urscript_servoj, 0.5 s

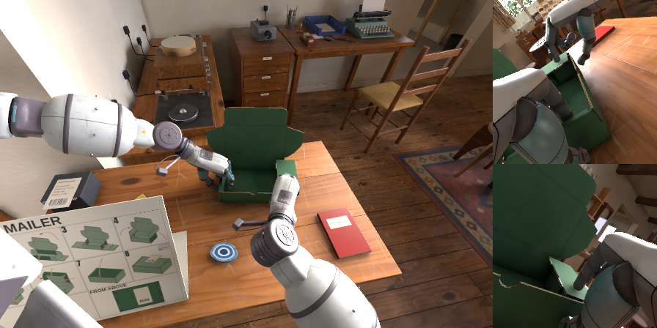R joints 43 18 -64 118 -37 -75 64, 595 120 848, 57 7 -82, 82 8 57, 27, tips 21 25 153, 22 91 154, 9 54 93. L joints 102 80 -113 114 -61 23 119, 538 328 821, 8 -14 -99, -46 87 -16, 16, tips 21 -31 153, 23 -81 154, 9 -53 82. Torso joints 479. Base. Head 29 49. Camera 181 36 1440, 58 32 -75, 48 -88 0
servoj([0.7507, 0.3133, -1.1244, 2.0588, -0.6421, -1.3019, 1.1215]) # right
rq_move(196) # right
set_thumb([0.021, 0.025, 0.153]) # right
set_index([0.022, 0.091, 0.154]) # right
set_middle([0.009, 0.054, 0.093]) # right
servoj([1.7756, 1.3998, -1.9642, 1.9820, -1.0587, 0.4098, 2.0765]) # left
rq_move(222) # left
set_thumb([0.021, -0.031, 0.153]) # left
set_index([0.023, -0.081, 0.154]) # left
set_middle([0.009, -0.053, 0.082]) # left
set_torso([0.479])
set_base([0.000, 0.000, 0.0000])
set_head([0.4984, 0.8465])

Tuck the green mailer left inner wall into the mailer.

servoj([0.7541, 0.3098, -1.1187, 2.0470, -0.6158, -1.3090, 1.1126]) # right
rq_move(229) # right
set_thumb([0.021, 0.025, 0.154]) # right
set_index([0.022, 0.081, 0.153]) # right
servoj([1.7670, 1.4021, -1.9499, 1.9791, -1.0244, 0.4249, 2.0494]) # left
rq_move(221) # left
set_thumb([0.021, -0.032, 0.153]) # left
set_index([0.023, -0.083, 0.154]) # left
set_middle([0.008, -0.054, 0.102]) # left
set_torso([0.478])
set_base([0.000, 0.000, 0.0002])
set_head([0.4956, 0.8443])
